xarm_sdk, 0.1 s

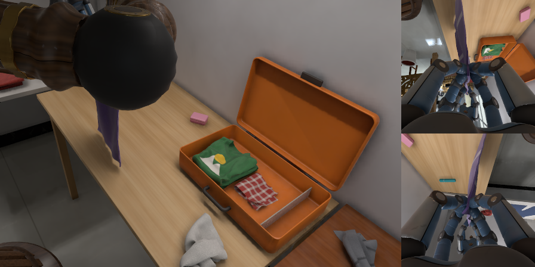R 606 -58 420, 13 53 -84, -73 62 28, 5, tips 0 -14 175, 10 2 174, 0 11 175, -11 -4 173. L 606 163 419, 14 -53 -84, 72 63 -28, 5, tips 0 13 175, 11 -1 174, 2 -12 174, -12 4 174. Base. Camera 242 -866 850, 53 59 -61, 78 -62 8
right.set_servo_cartesian([606.3, -57.7, 419.5, 161.3, 28.1, -139.3])
right.set_gripper_position(24)
right.move_thumb(0.0, -13.6, 175.1)
right.move_index(10.4, 2.5, 173.7)
right.move_middle(-0.3, 11.4, 174.5)
right.move_ring(-10.6, -4.1, 173.4)
left.set_servo_cartesian([605.6, 162.5, 419.0, -161.7, 27.9, 139.9])
left.set_gripper_position(21)
left.move_thumb(0.0, 12.6, 174.5)
left.move_index(11.0, -1.3, 173.8)
left.move_middle(2.0, -11.7, 174.5)
left.move_ring(-11.5, 4.2, 173.7)
base.move(0.0, 0.0, 0.0)

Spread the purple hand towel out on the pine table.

right.set_servo_cartesian([606.2, -57.6, 419.7, 161.4, 28.1, -139.3])
right.set_gripper_position(0)
right.move_thumb(0.0, 0.8, 165.7)
right.move_index(-10.9, 0.0, 158.6)
right.move_middle(0.2, -11.5, 158.4)
right.move_ring(10.4, 0.0, 158.2)
left.set_servo_cartesian([605.6, 162.8, 419.0, -161.6, 27.9, 139.9])
left.set_gripper_position(3)
left.move_thumb(0.0, -0.7, 165.5)
left.move_index(-10.1, -0.2, 158.7)
left.move_middle(0.0, 11.1, 159.0)
left.move_ring(8.8, -0.2, 159.4)
base.move(0.1, -0.1, 0.0)
